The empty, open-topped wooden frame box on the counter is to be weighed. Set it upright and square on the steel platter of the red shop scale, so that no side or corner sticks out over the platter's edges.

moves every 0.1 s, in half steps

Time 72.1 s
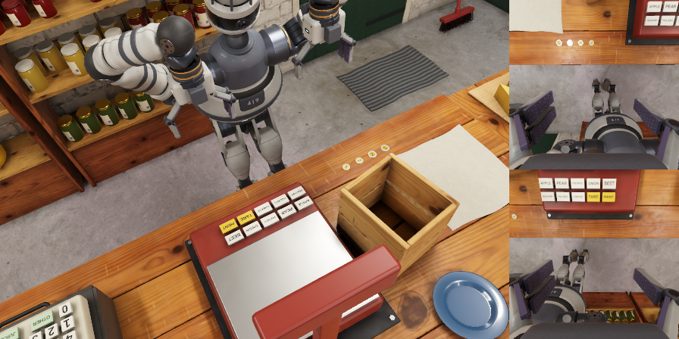C552 R454652402500600500410500456120e400624429 L525652442500600500410500456120e551620499

R500500500500500500460
R511502495496500498460
R530504484491498495460
R555508469485496492500
R577510457478496486500
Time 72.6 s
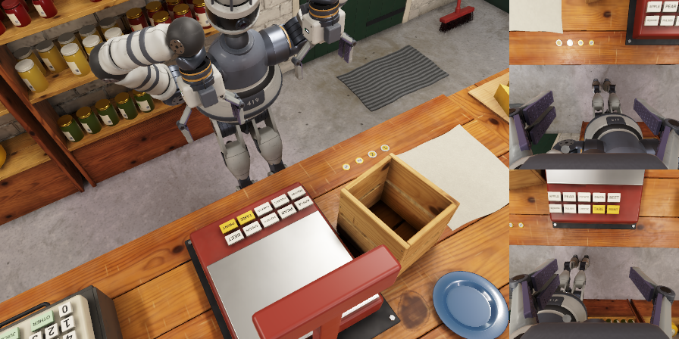C552 R461653397504600493411500455100e403624429 L525652442500600500410500456120e551620499

R589512451474494483460
R597512448472494481472e541504485
R599512448470494481500e541514475
R600512446470494481500e544516477
R598512446471494479500e542512483
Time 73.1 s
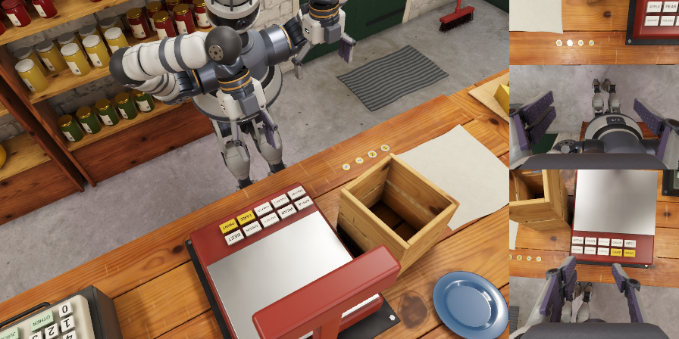C552 R486657384519594470413501450060e415625424 L525652442500600500410500456120e551620499

R600512446471494479500e545510489
R600510446469492479500e547510490
R600512446470492481500e549514490
R598512446470494481500e549518490
R599510448469494479500
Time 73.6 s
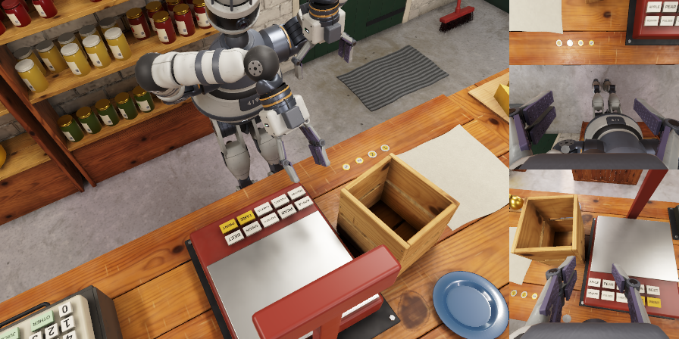C552 R509660371533581452416501445060e429629422 L525652442500600500410500456120e551620499

R597510448469494479500
R595508449472494481500
R581508456474494485500
R563508466478496486500
R540502479
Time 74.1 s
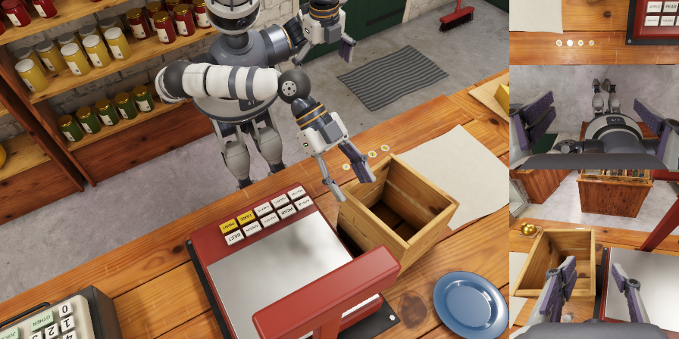C552 R532663359546563437419500441060e443635421 L525652442500600500410500456120e551620499

R517500490493498495500
hold
hold
R502500498
R505512491
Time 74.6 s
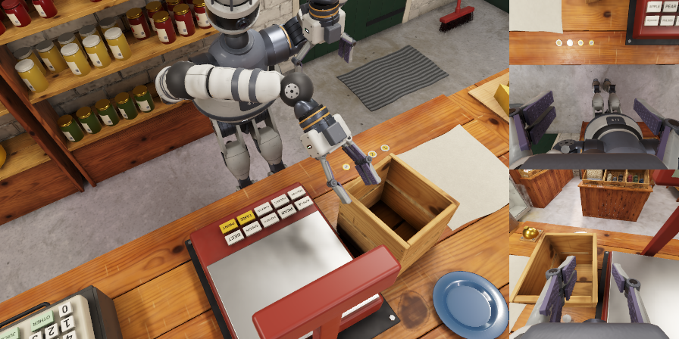C552 R534663358547561436419500441060e445636421 L525652442500600500410500456120e551620499

R512528482
R519546472
R522556465
R522554467
R519546474500500500464
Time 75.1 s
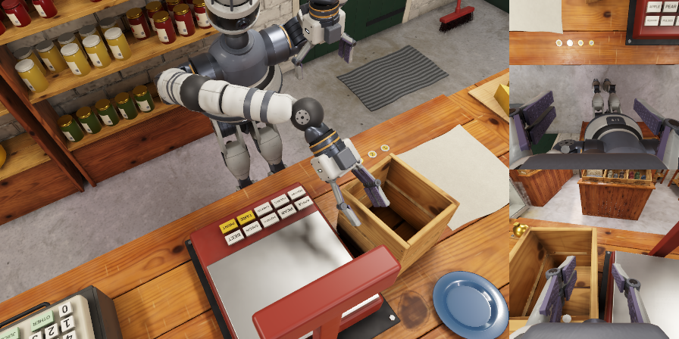C552 R538675351547561436419500441060e451644419 L525652442500600500410500456120e551620499

R516536478
R512528484
R507514491
hold
hold
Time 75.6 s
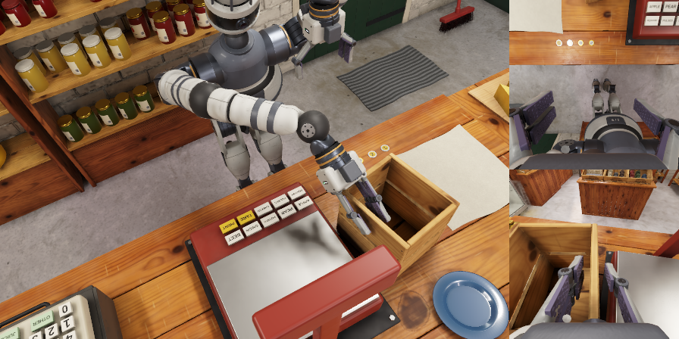C552 R541679348547561436419500441036e455649418 L525652442500600500410500456120e551620499

R498500500500500500464
hold
R500500500
hold
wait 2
R498490504
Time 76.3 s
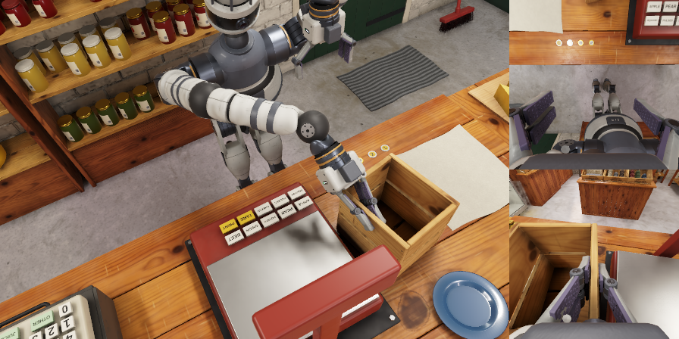C552 R540679348547561436419500441011e455649418 L525652442500600500410500456120e551620499

R497478506
R493460513
R492446517
R488432521
R487420524
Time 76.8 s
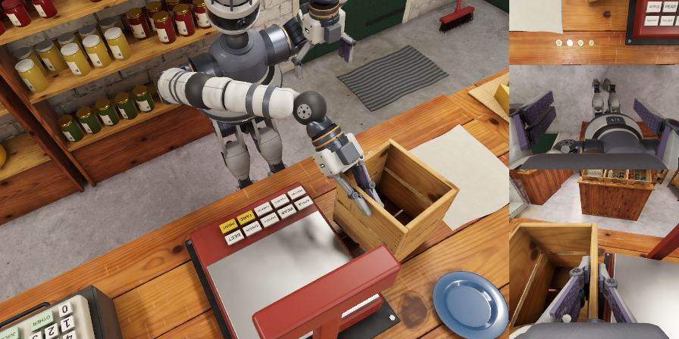C552 R538668352546562436420498440011e454644420 L525652442500600500410500456120e551620499

R482414522
R480418520e485472512
R472438505
R469462492
R477482489
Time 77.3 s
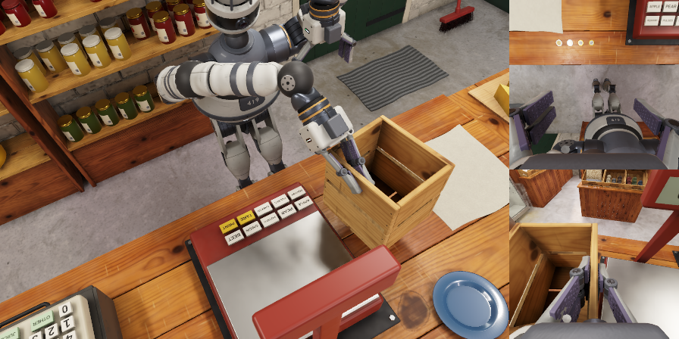C552 R532653354546562436420498441011e449637423 L525652442500600500410500456120e551620499

hold
hold
hold
hold
R485496490
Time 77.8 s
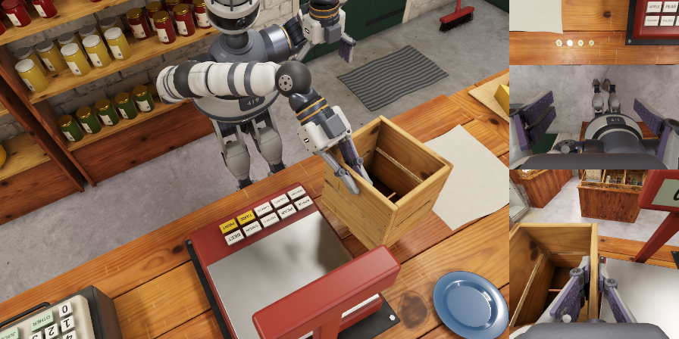C552 R531653354546561436419499441011e449637423 L525652442500600500410500456120e551620499

R465496478502502496500
R441496463502506496500
R426498452502508496500
R413496442502510498500
R406498438502512498500e443508474
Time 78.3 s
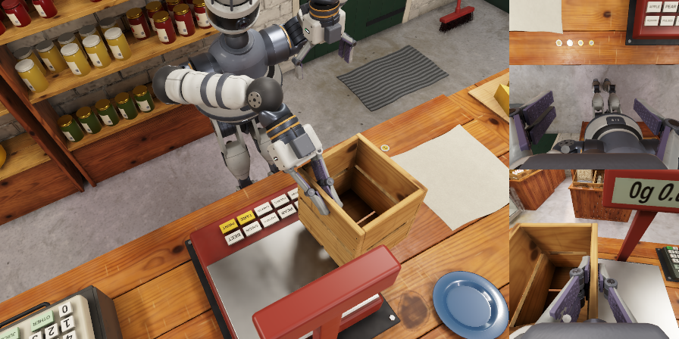C552 R514652342542561433416499446011e437635418 L525652442500600500410500456120e551620499

R404498439502512496500
R406498438502512496500
R408494440502512496500
R417496445502510496500
R426498450500508496500
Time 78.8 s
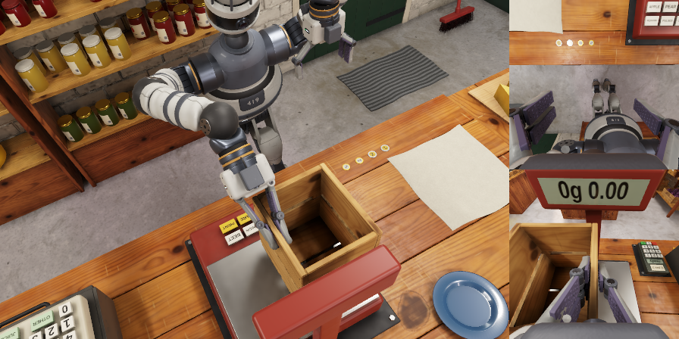C552 R490653326537561430412500453011e426638413 L525652442500600500410500456120e551620499

R432502456
R445510464
R459518475
R474520485
R485520492
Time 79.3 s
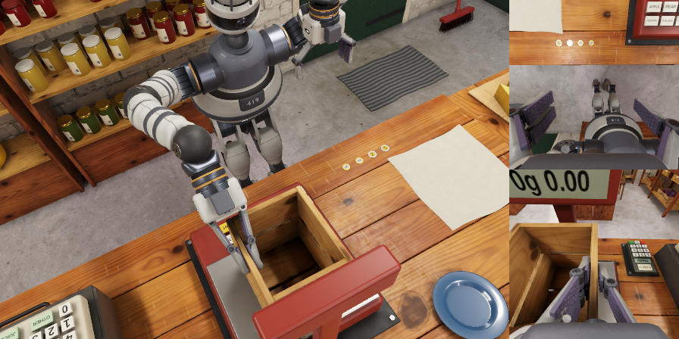C552 R479657318536561429411500455011e419641411 L525652442500600500410500456120e551620499

R494516499
R496512500e489512491
Re493510493
R500504500500500500500
hold
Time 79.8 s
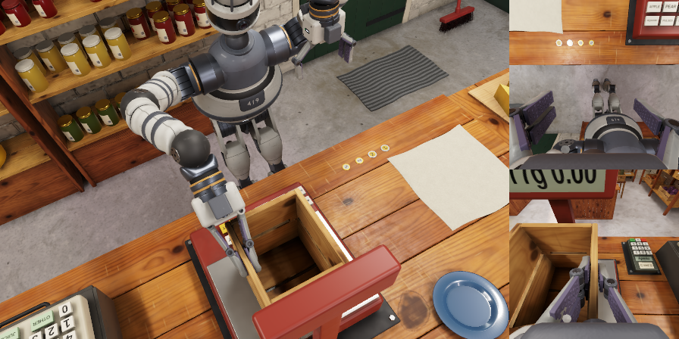C552 R478659318536561430411501455011e417643410 L525652442500600500410500456120e551620499

hold
R500504500500500502540
R500504500500500502540
R500504500500500502540
R500504500500500500540
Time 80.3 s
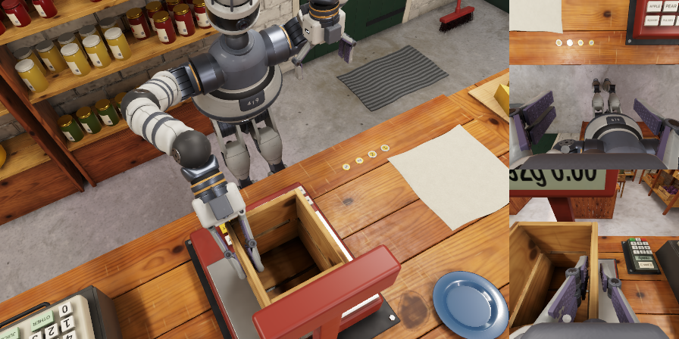C552 R478660318536561430411501455031e417643410 L525652442500600500410500456120e551620499

R500498500498500500540
hold
R500500500
hold
hold
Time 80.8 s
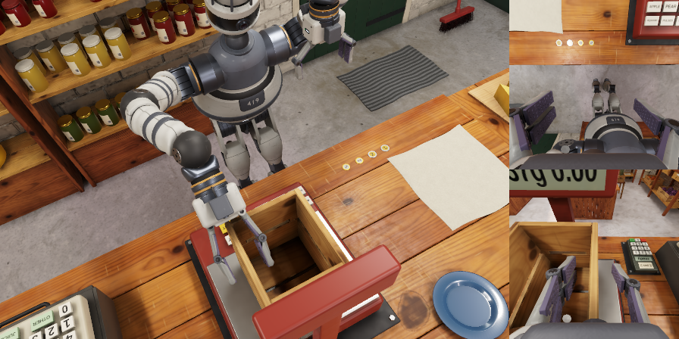C552 R478660318536561429411500455060e417643410 L525652442500600500410500456120e551620499

hold
R498496502
R495484511
R488468521
R480446539
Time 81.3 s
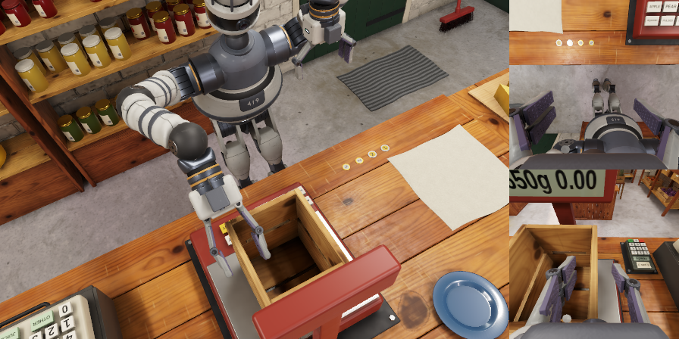C552 R477655321536561429411500455060e415641411 L525652442500600500410500456120e551620499

R476432549
R472424554
R474426551
R479438543
R484456532
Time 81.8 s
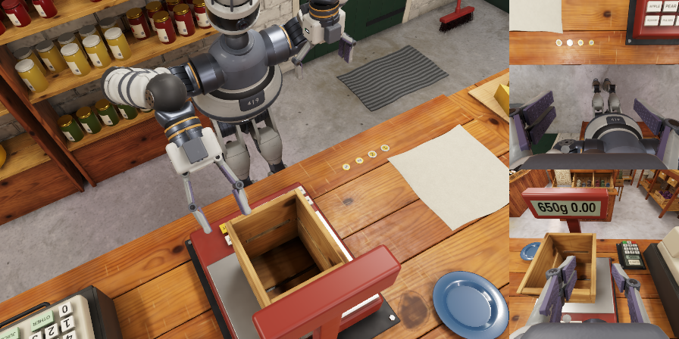C552 R470638334536561429411500455060e408632418 L525652442500600500410500456120e551620499

R492476517
hold
hold
hold
hold
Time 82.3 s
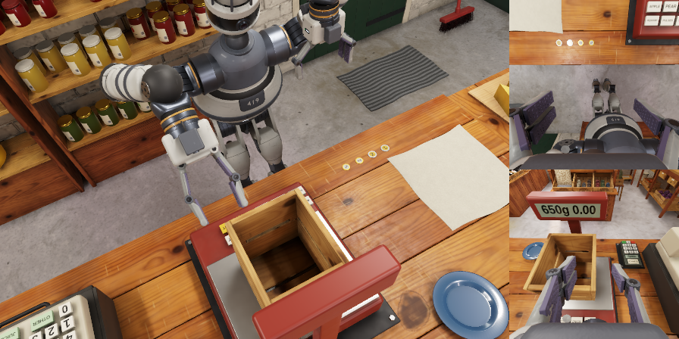C552 R470636335536561429411500455060e408631419 L525652442500600500410500456120e551620499

hold
hold
hold
hold
hold
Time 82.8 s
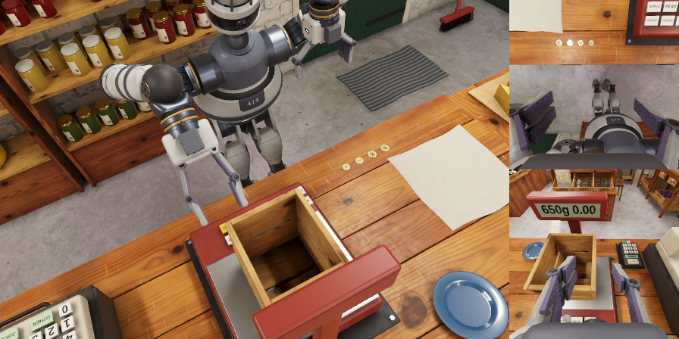C552 R470636335536561429411500455060e408631419 L525652442500600500410500456120e551620499

done
